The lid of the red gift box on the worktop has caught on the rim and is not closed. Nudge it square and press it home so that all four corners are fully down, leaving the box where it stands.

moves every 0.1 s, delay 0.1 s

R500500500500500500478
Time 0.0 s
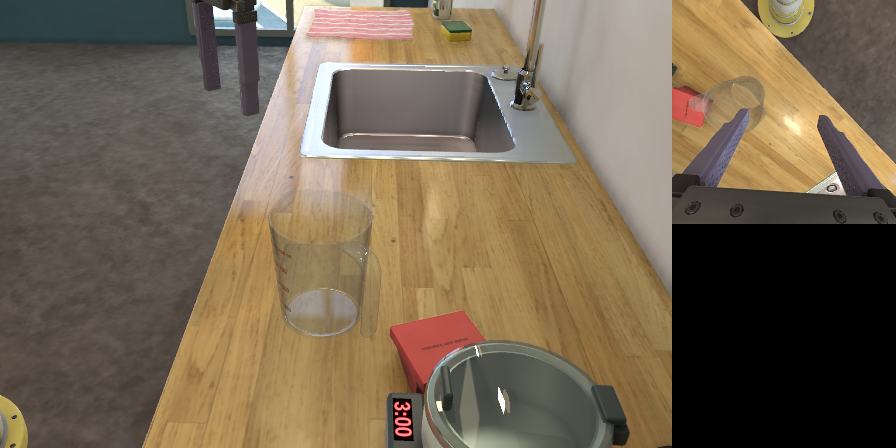C532 R475566420500600500442500581080e419514375

R505501496500498500500
R514502491499494501500
R525504484498490501500
R535505478497487501500
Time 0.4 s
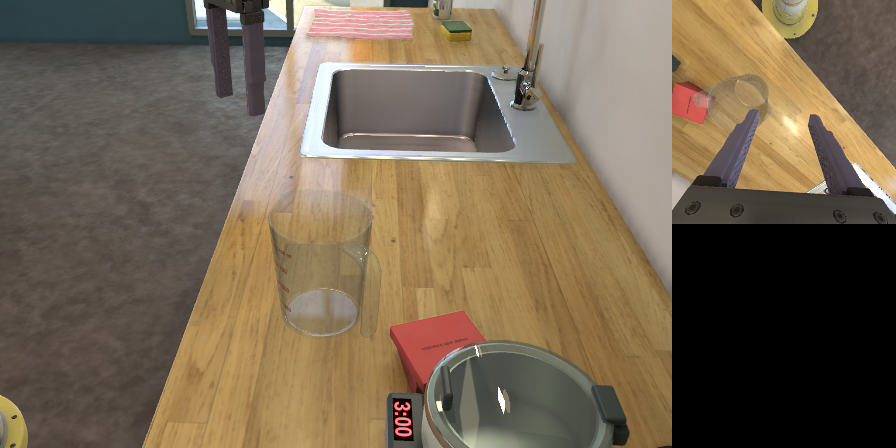C532 R481566416499600499435500576058e422515376

R540507474496484501500
R541509473496483501500
R540510473497484500500
R540512472497484500500
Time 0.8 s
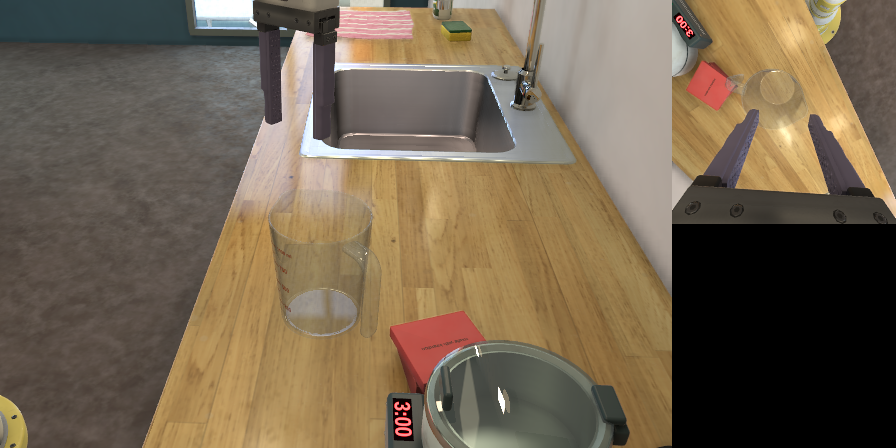C532 R498570405498600494419502559058e435520377

R539514472496483501500
R538516473496483501500
R536518472496484501500
R535521472497484501500
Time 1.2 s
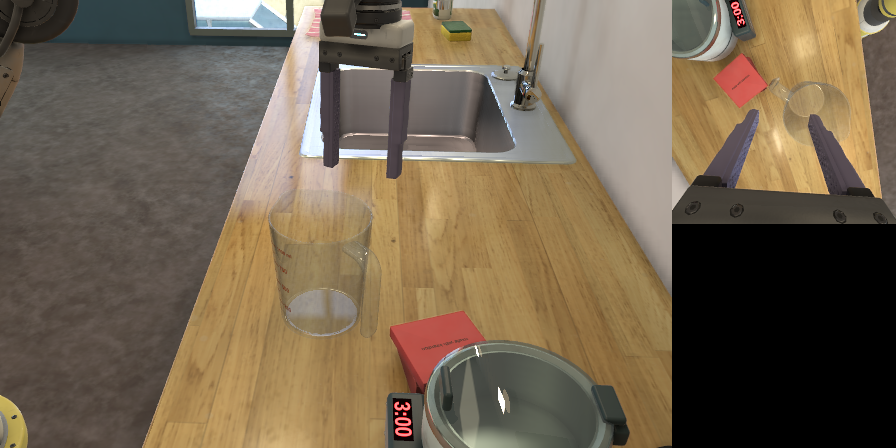C532 R515577393499599488407503537058e448527377

R534524472497483500500
R532527473496483500500
R528530473496483501500
R525533474496484501500
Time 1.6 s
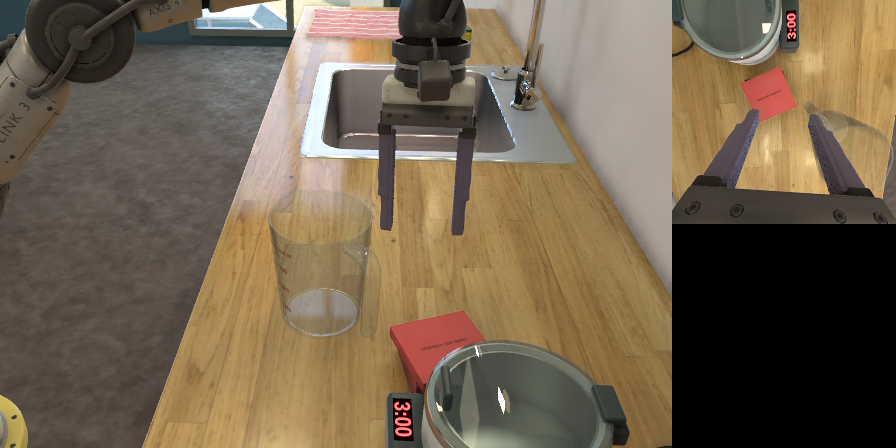C532 R529589381501599483401503512058e458533374

R522536476497484500500
R518540477497483501500
R513539480497484501500
R509537483497486500500
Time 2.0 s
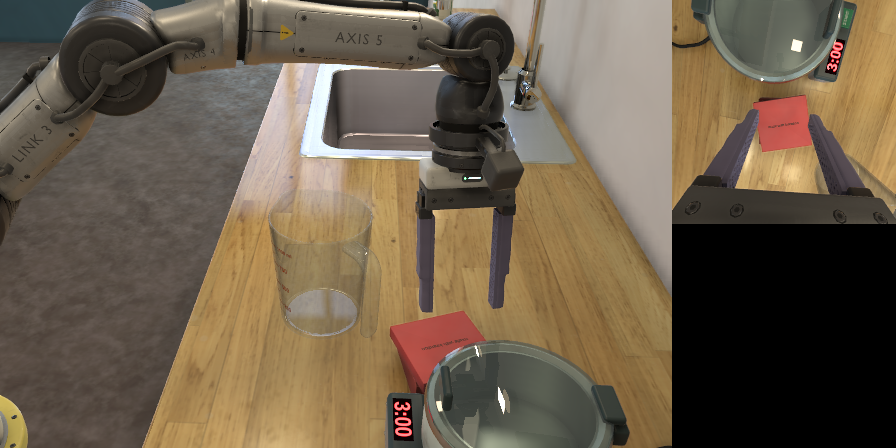C532 R537605370504598479401501487058e463538371

R506530488497489500500
R503522491498492500500
R501513495499495500500
R500505498
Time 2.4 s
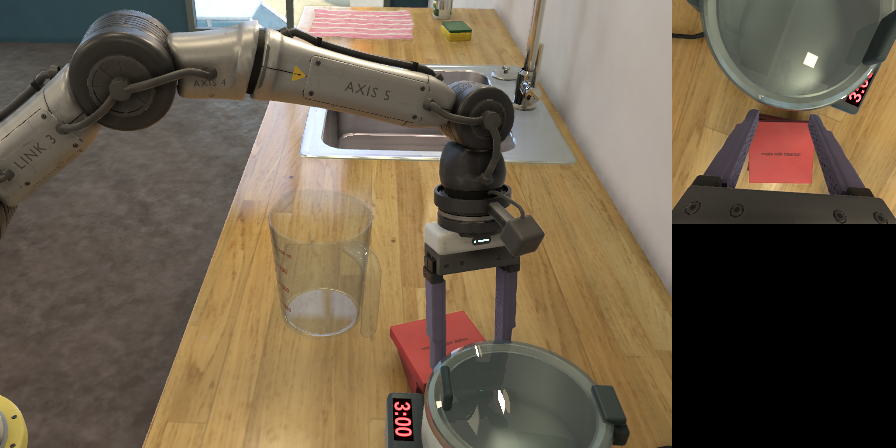C532 R538616366506597477403500474058e464540370

R500501500
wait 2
R499504500
R498511499
R498516498
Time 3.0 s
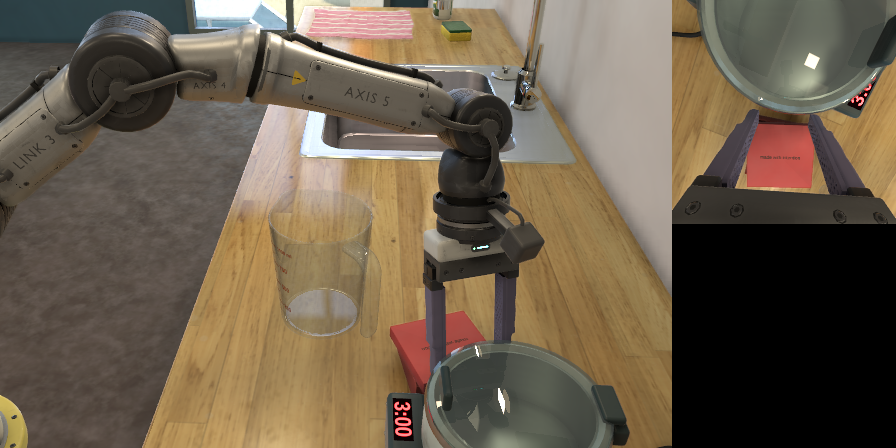C532 R538617366506597477403500474058e464540370

R499517497
R500514499
R500509501
R500503504500501500500
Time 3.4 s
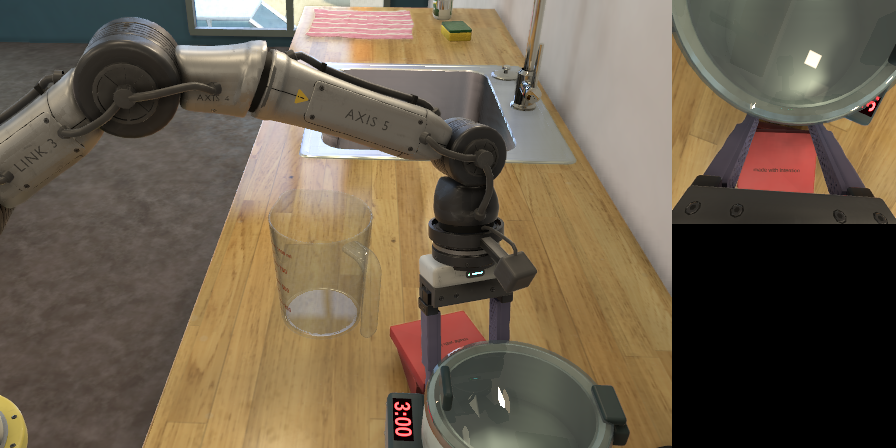C532 R538624366506597477403500474058e465541370

R499498505500502500500
R498495506500502500500
R498495507500503500500
R498495507500503500500
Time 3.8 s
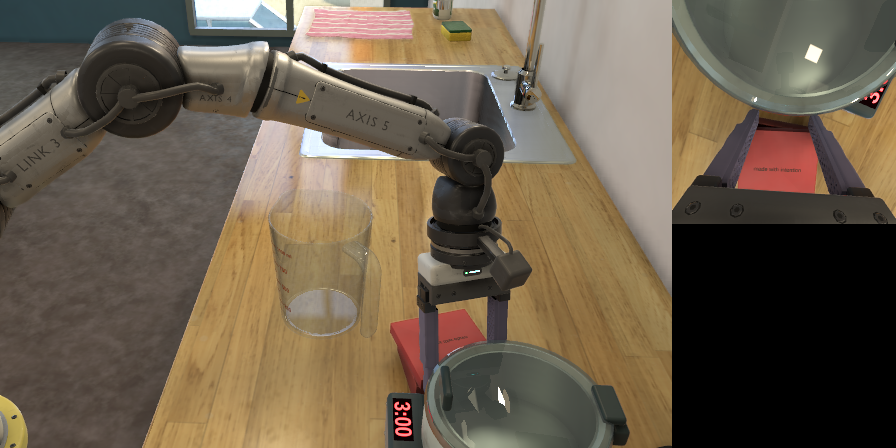C532 R537623368506597477403500478058e465541371

R498496507500503500500
R499494505
R499492503
R500493501
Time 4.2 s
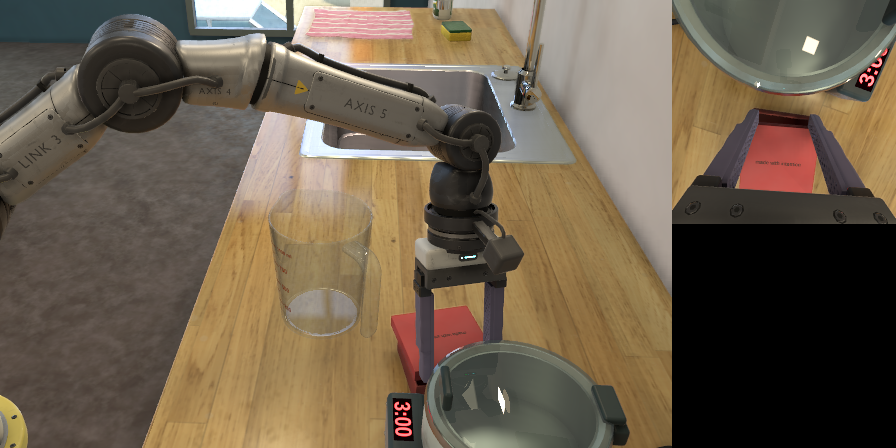C532 R537620370505597476402500480058e464540372

R500497500
hold
hold
R500499501499500500500
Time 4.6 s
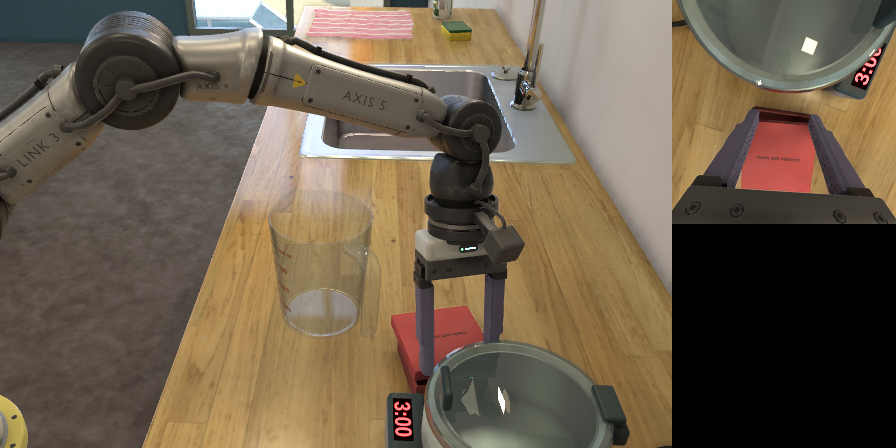C532 R537619370505597476402500480058e464540372

R500495508494501499500
R500491516489501498500
R497490527484501497500
R495493535482501497500
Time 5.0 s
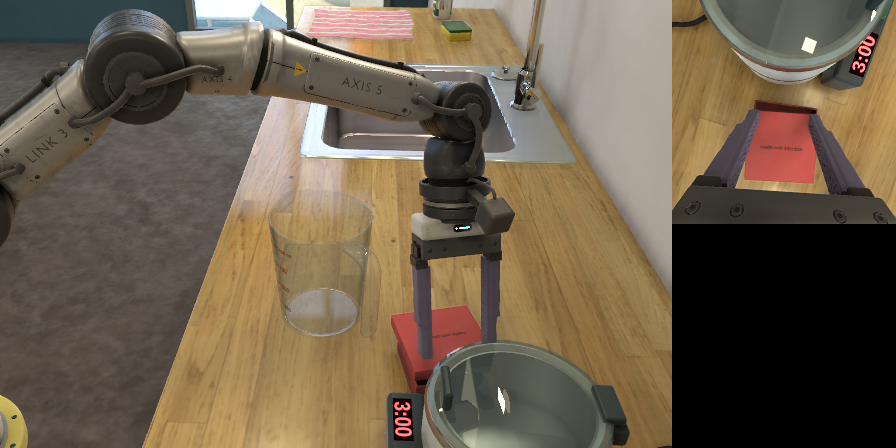C532 R536616377507592462402500482058e464542380

R494496542481501496500
R493501544481501496500
R493507539482501497500
R494514530483500497500
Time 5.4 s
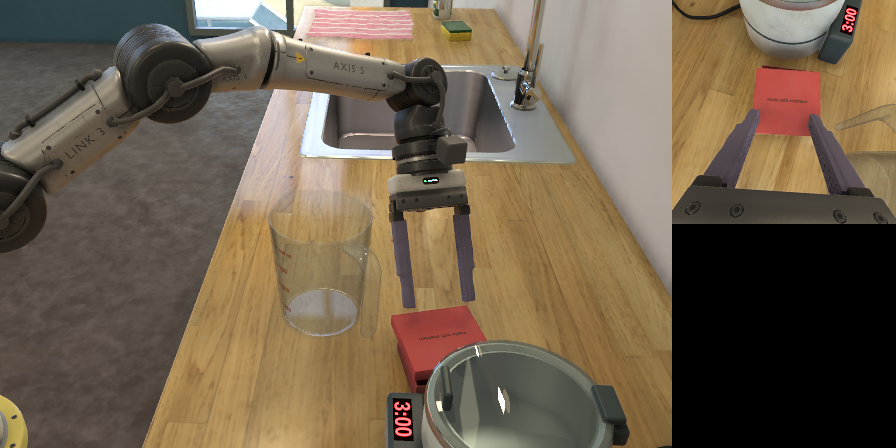C532 R533617397511576435401500483058e465552398

R496520518486499498500
R497523507491499499500
R498519498496499499500
R499514493499498500500
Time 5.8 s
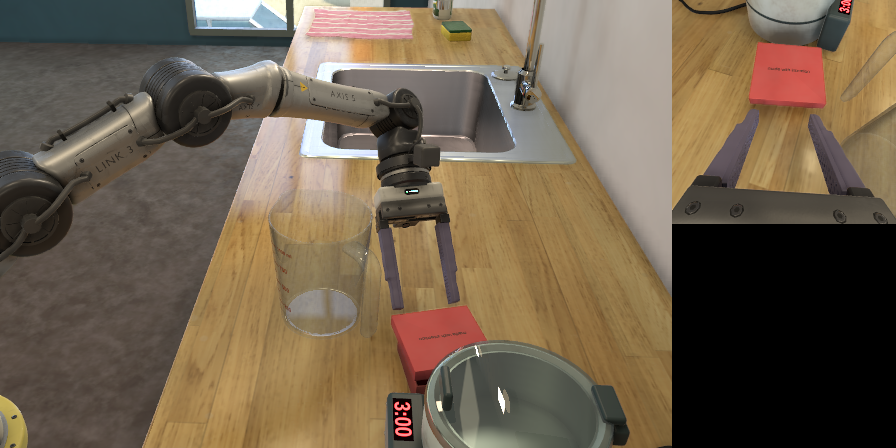C532 R532625399514567427402500482058e466561406

R500508491
R501502490500500500500
R502499492500502500500
R503498494500503500500
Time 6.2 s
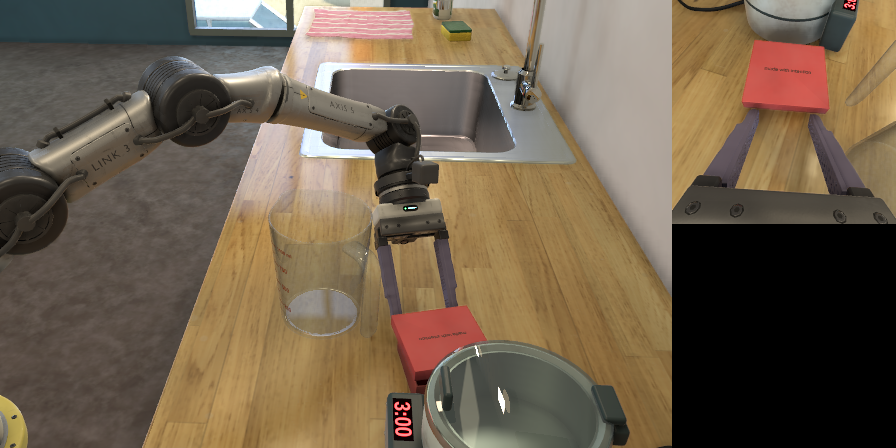C532 R532626396514567427402500482058e466560404

R503498495500503500500
R502499495500503500500
hold
hold
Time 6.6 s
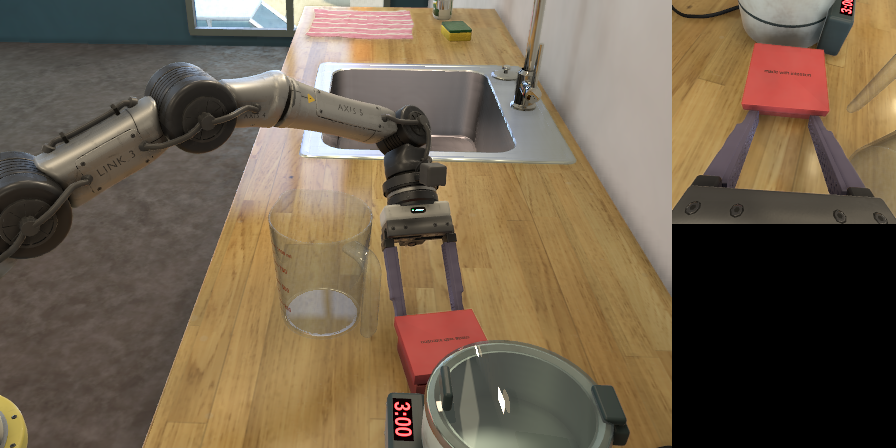C532 R533626394511567427401500485058e468561403

hold
R501499499
R502499498500501500500
R502500497
R501500497
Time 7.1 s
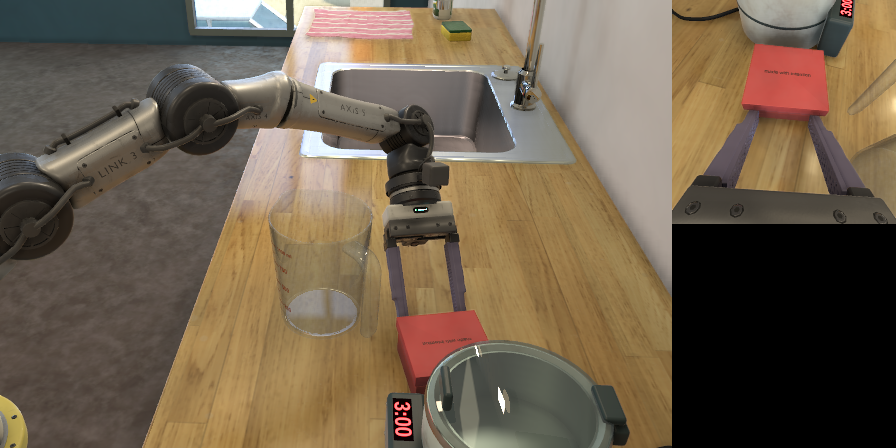C532 R534626393510567426401500486058e468561403

hold
R500500500
hold
hold
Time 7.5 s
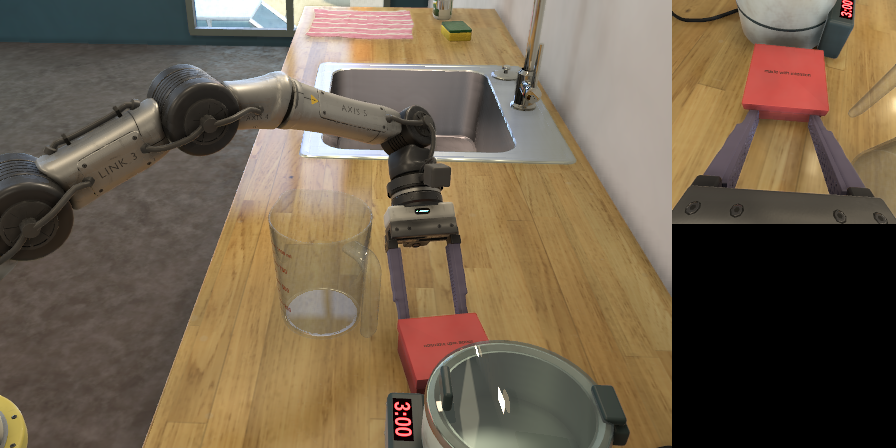C532 R534626393510567426401500486058e468561402

R498500500
R497499500500499500500
hold
R499499500
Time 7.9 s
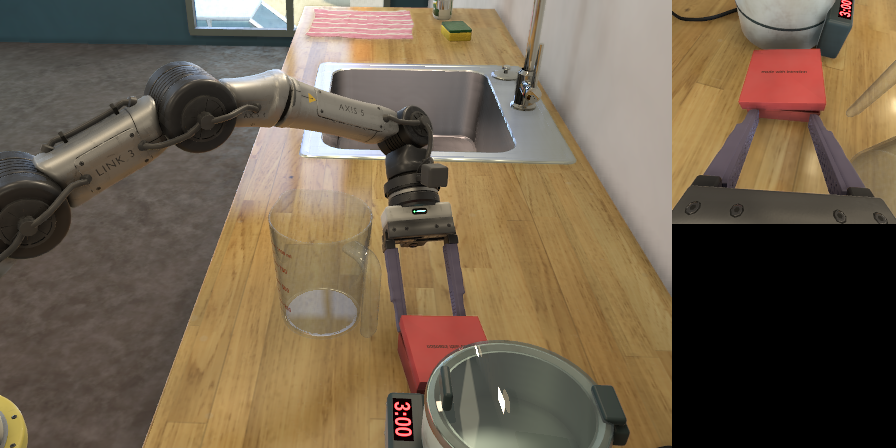C532 R533625393511567427401500485058e467560402

hold
hold
R501499505501500500460
R503496509502500500460
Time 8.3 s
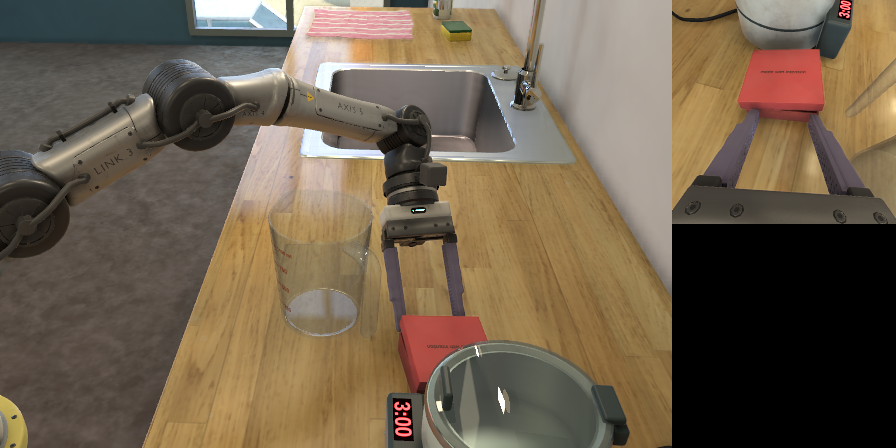C532 R533625394511568427401500485043e467560403

R508488508504499501460
R515481504506497501465
R521480496508496501500
R525484487509496502500
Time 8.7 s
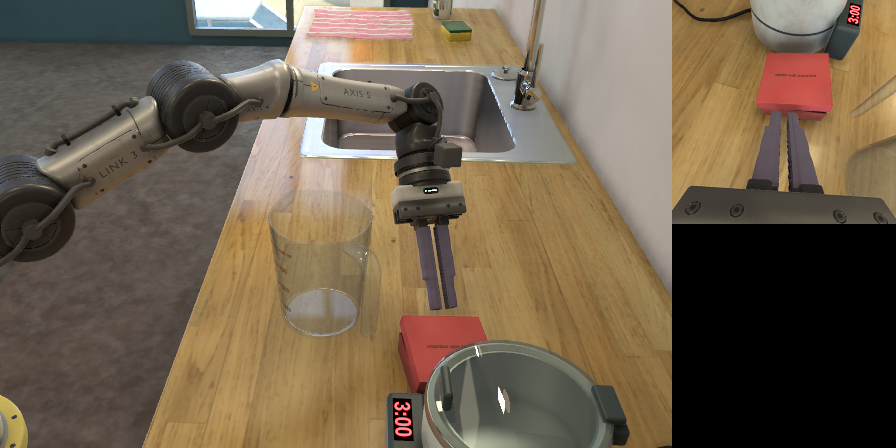C532 R539619395512573433402500482000e469559401

R528492478509497502500
R529501474509498501500
R524510474508500501500
R517516477507502501500
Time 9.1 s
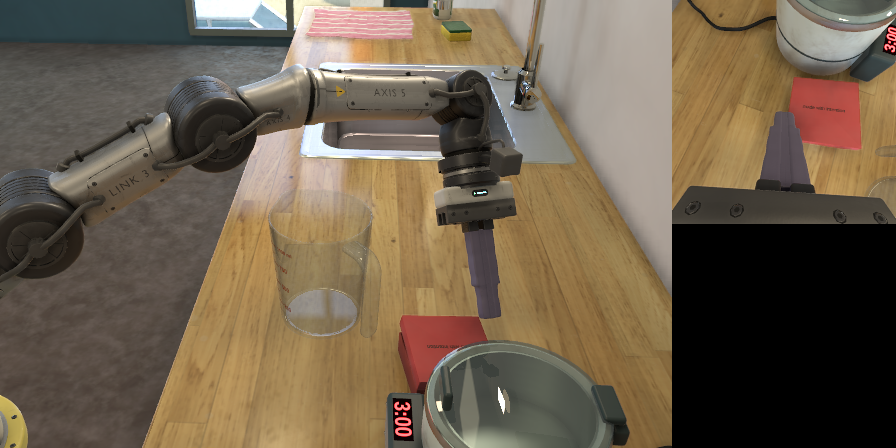C532 R550618385512582444402500480000e476562392

R509519483504503501500
R501517489501504500500
R496511495500505500500
R495505498500504500500
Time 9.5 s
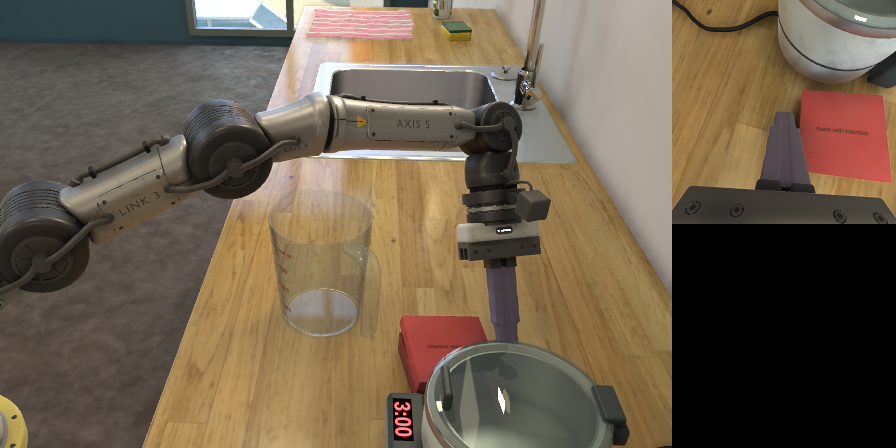C532 R551625379507584447401500486000e478566388

R496502500
R496500500
R497499501
R498500501
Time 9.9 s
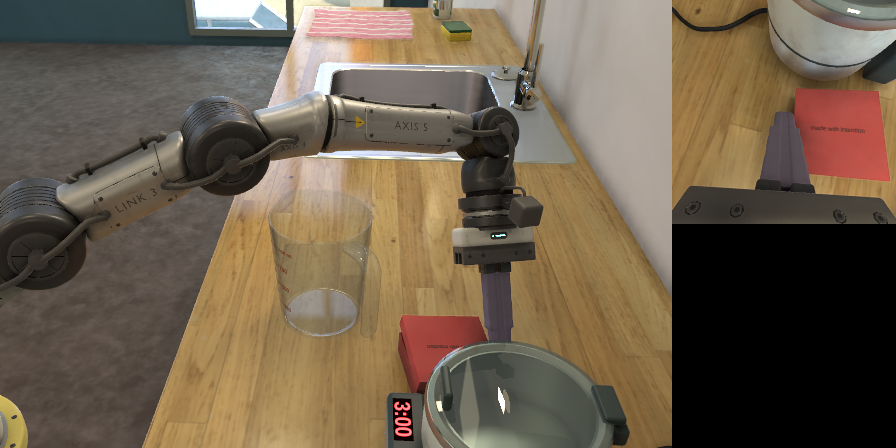C532 R550625379507584447401500487000e478564388

hold
R499500500
hold
hold
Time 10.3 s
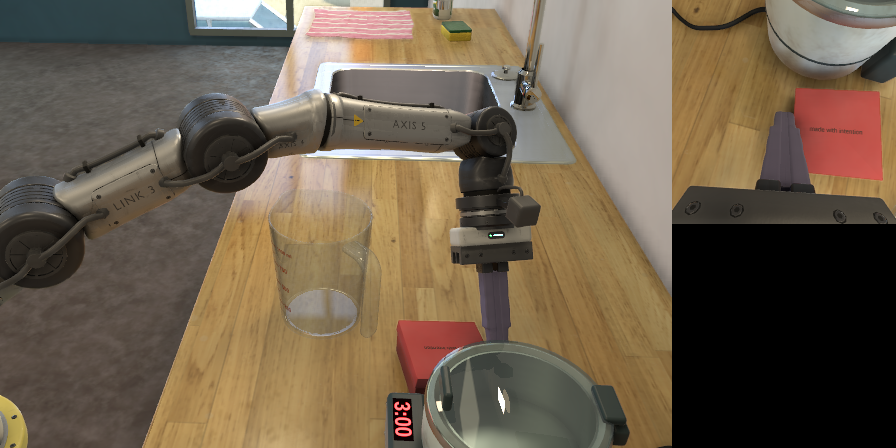C532 R550625380507584446401500487000e477563388

R503493501505500499500
R505484501510500499500
R502476501514499498500
R495475501517499497540
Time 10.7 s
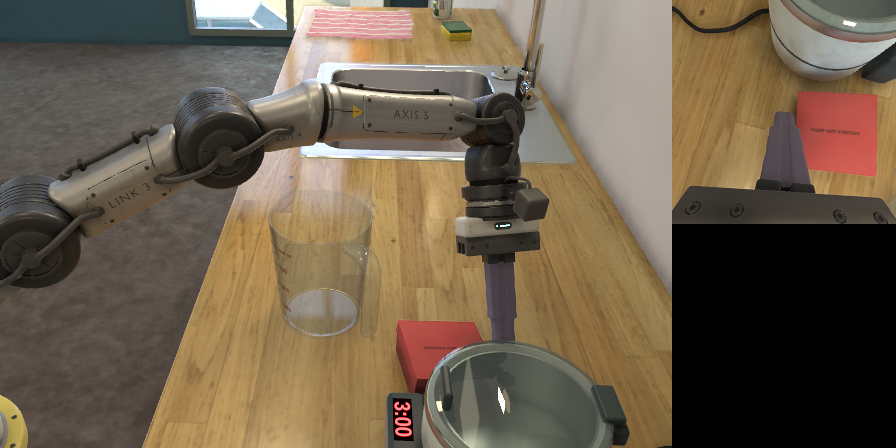C532 R551620380509590458401503486000e476558384

R485477499519499495540
R476483499519498495540
R471488498518498495540
R469493498518498495540
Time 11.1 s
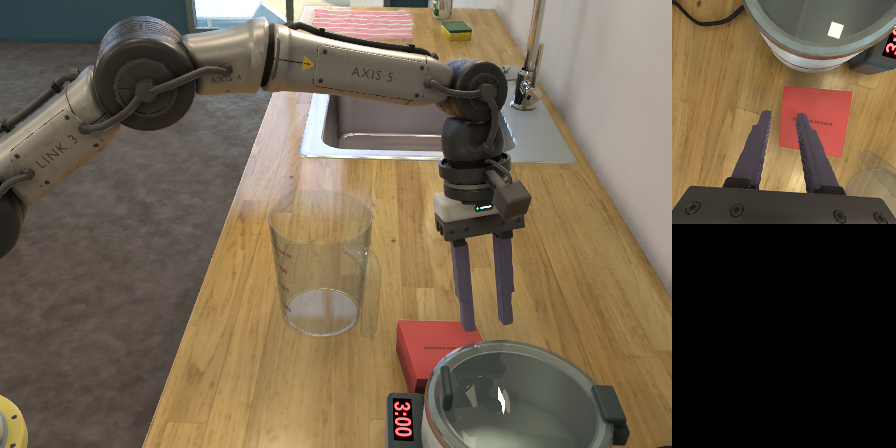C532 R542612379517597484402515486043e461538374

R471498499519497495533
R475502500518496496500
R483507501515496496500
R490510502512497496500
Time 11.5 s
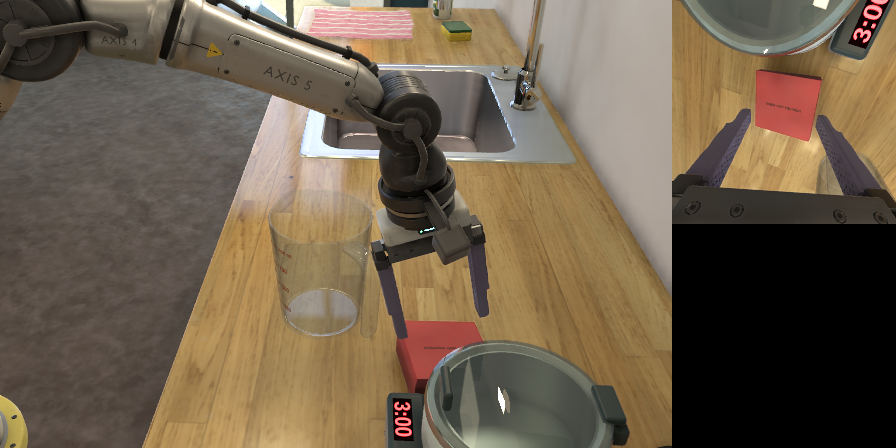C532 R531612379524596511404525487076e448527365

R496516501508498498500
R501520500505499499500
R504523501
R505524501
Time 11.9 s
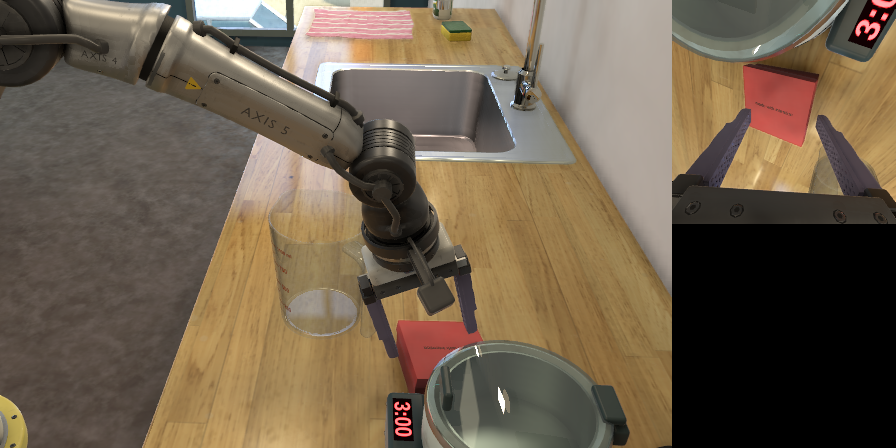C532 R531622380526595520405529487076e449529363

R505522501
R503518500500500499495
R500511500
R498511500500500502490
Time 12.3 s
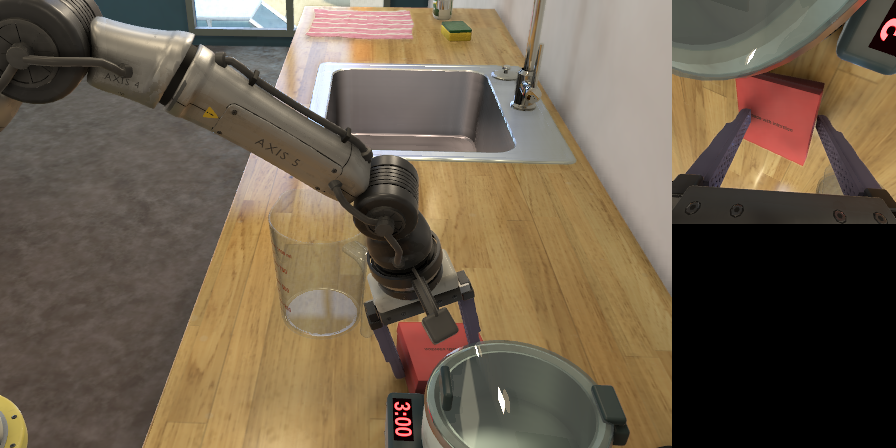C532 R533626380529594520406532487074e451531363

R497510500
R495511500499500503493
R493512498
R493510499500500504492
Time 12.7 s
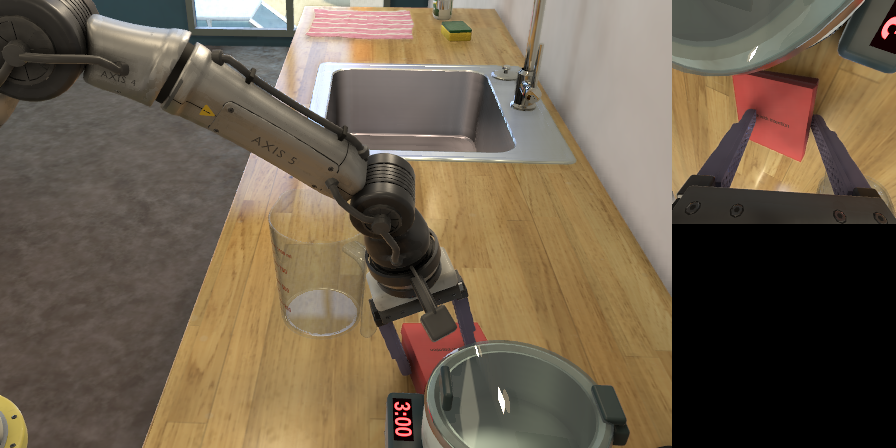C532 R533625380530593519406533487064e451531363

R492510498500500504500
R492510499500500504490
R491509499
R493510499
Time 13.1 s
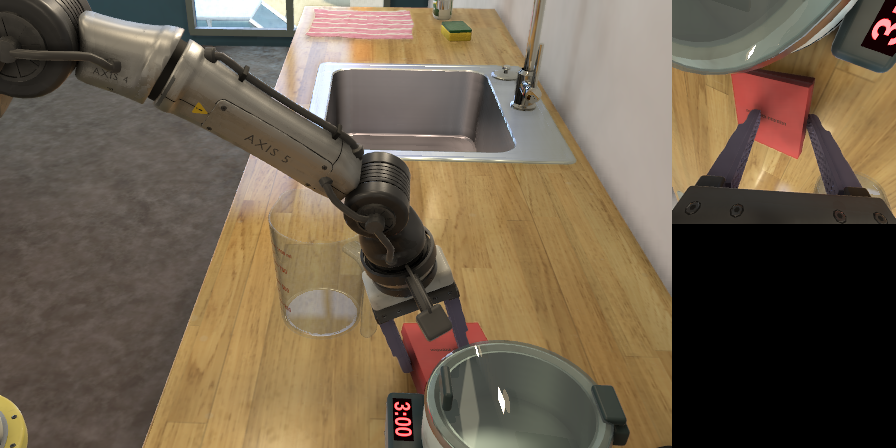C532 R531625380529594520406532487054e450530363

R495504500
R495498500500500503504
R496496500
R497494499
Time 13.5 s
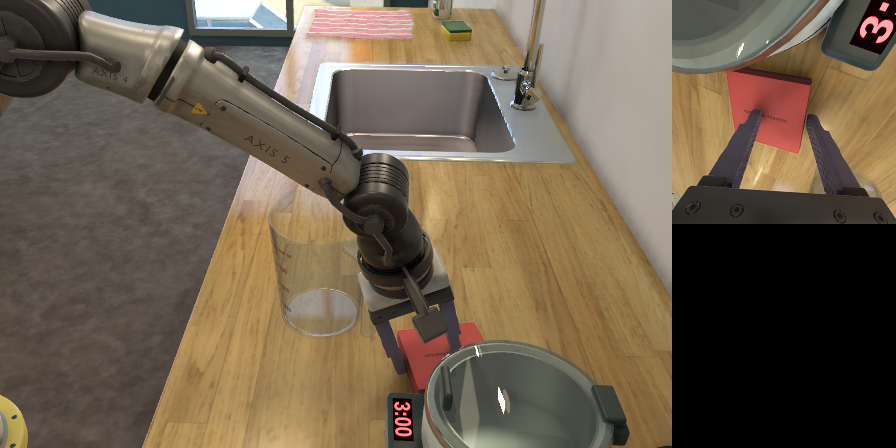C532 R530625380526594520405529487058e450530363

R497489499
R497484500499500501500
R499482500497500505500
R502485500495501510500
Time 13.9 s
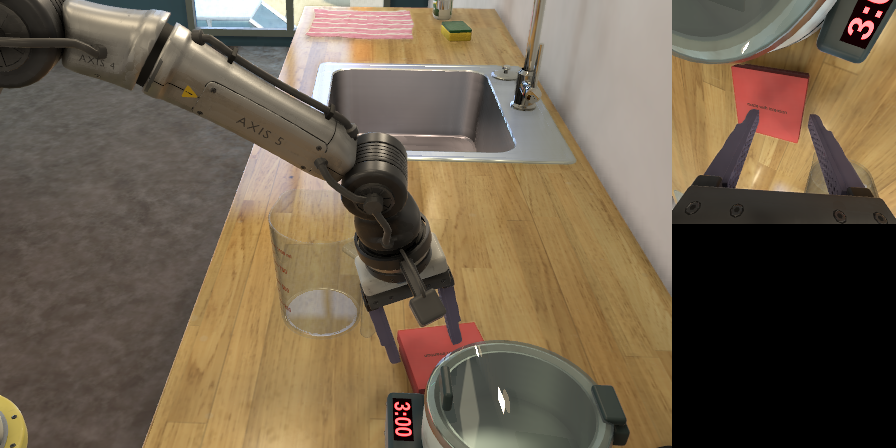C532 R529619380524596518404526487058e448528363

R507492500492502513500
R511499502490501514500
R512505502490501513500
R510508502491501510500
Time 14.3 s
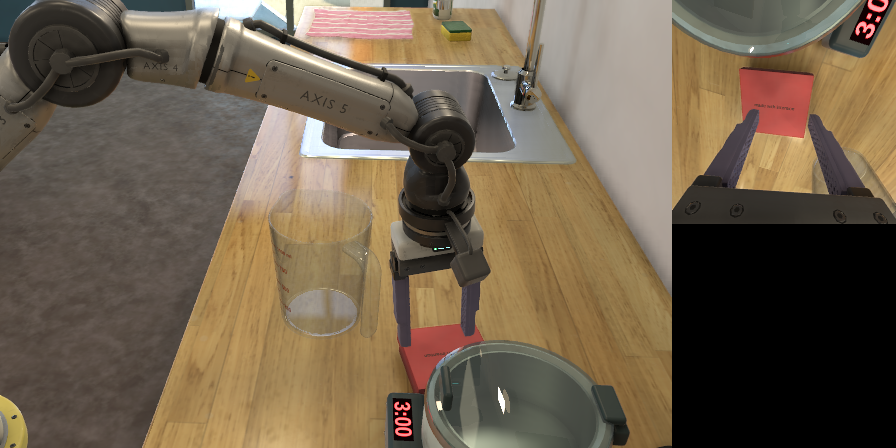C532 R533617380504600505401505487058e460536368

R505506501495500505500
hold
hold
hold
R503506500500499500500
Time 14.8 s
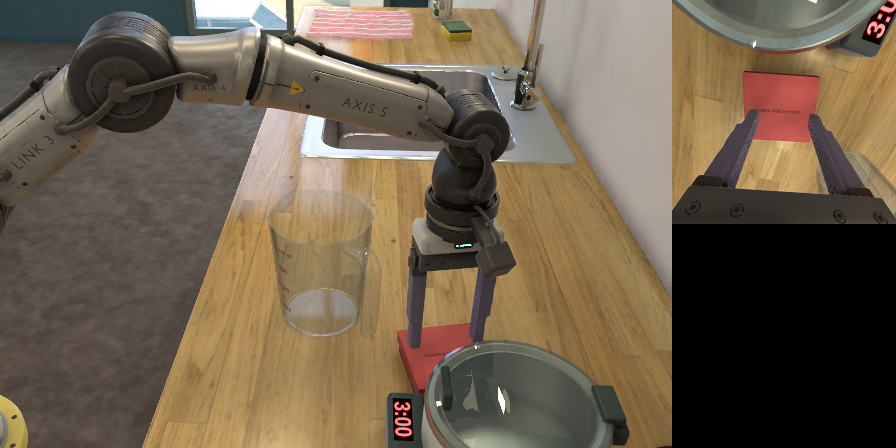C532 R534619380500600500401500487058e464540370

R505512500500497500500
R504514500
R502512500
R500511500
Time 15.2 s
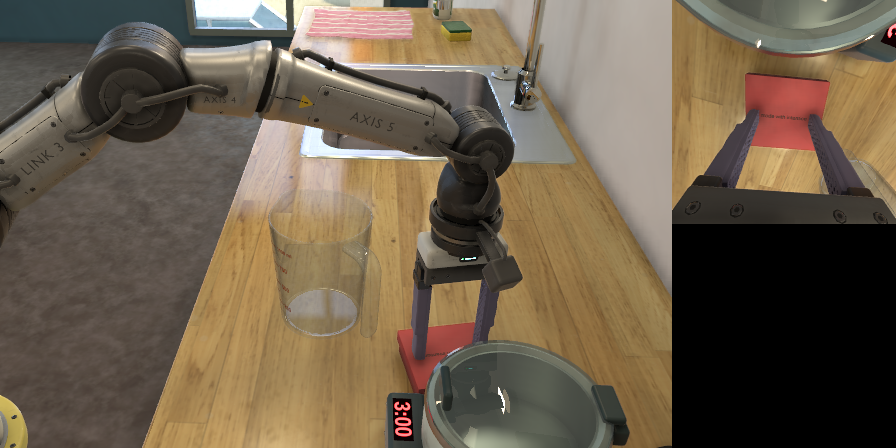C532 R536624380500600500401500484058e466542370

R500511500
R499512500
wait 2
R499503500
R499493500
R499477500
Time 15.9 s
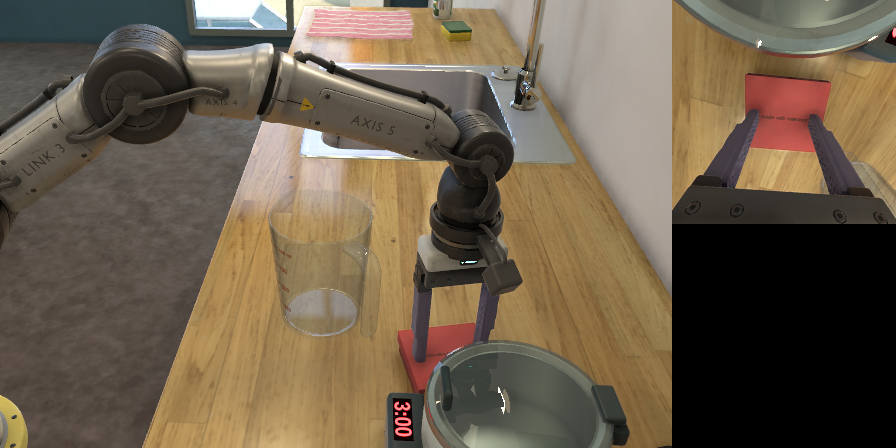C532 R536623380499600500401499484058e466542370

R499461500500500499522
R498454500
R496452499
R493453499
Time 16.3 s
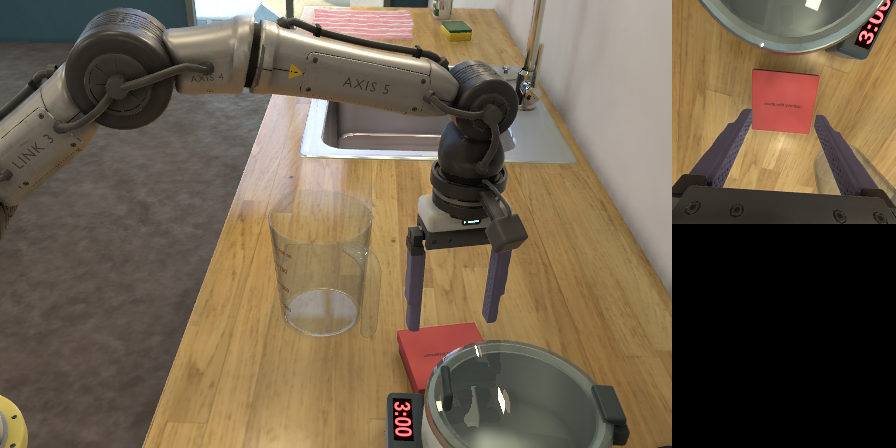C532 R535607380500600500401500484080e462537369

R492458499
R492469499
R492479499
R495489499
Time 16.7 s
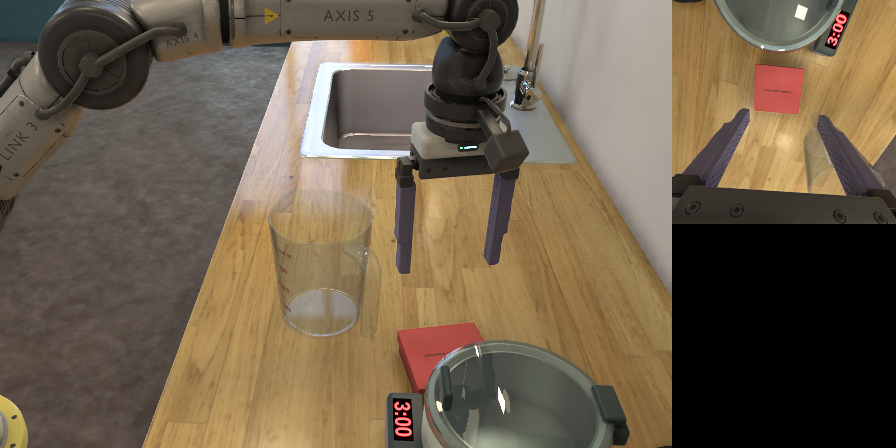C532 R532591380500600500401500484080e459534369

hold
hold
hold
hold
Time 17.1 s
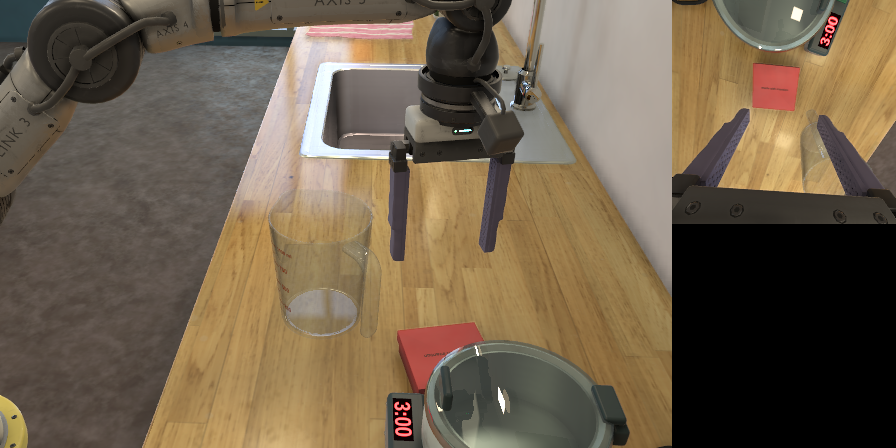C532 R531589379500600500401500484080e459533369

hold
hold
hold
hold
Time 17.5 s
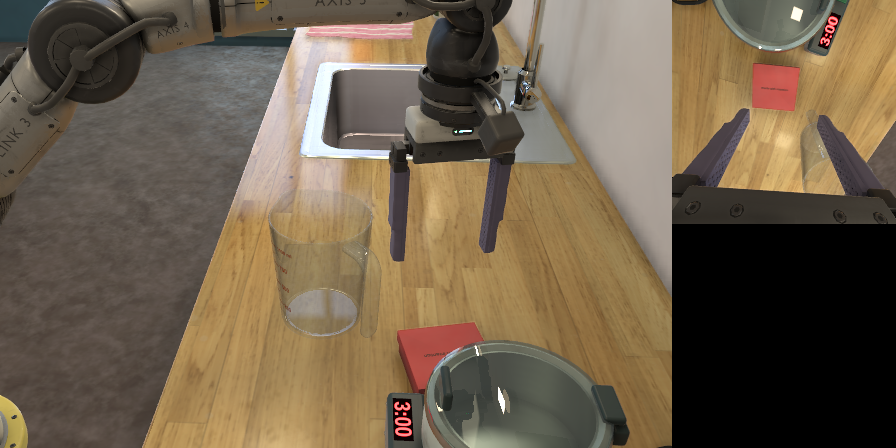C532 R531589379500600500401500484080e459533369

hold
hold
hold
hold
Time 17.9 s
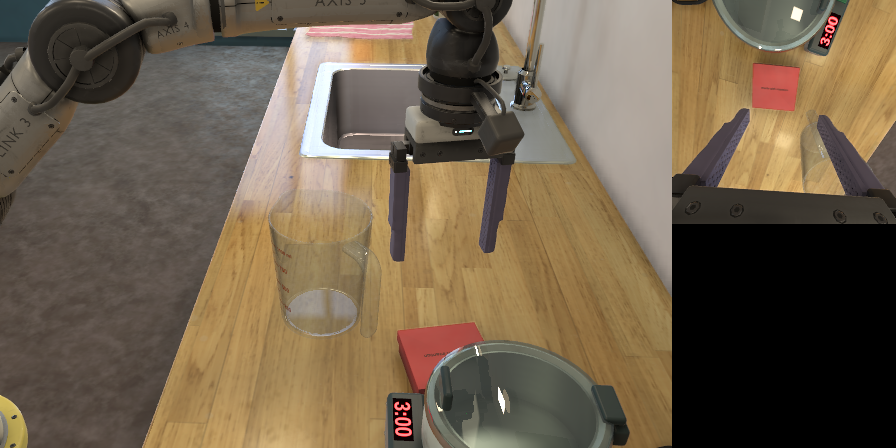C532 R531589379500600500401500484080e459533369

done
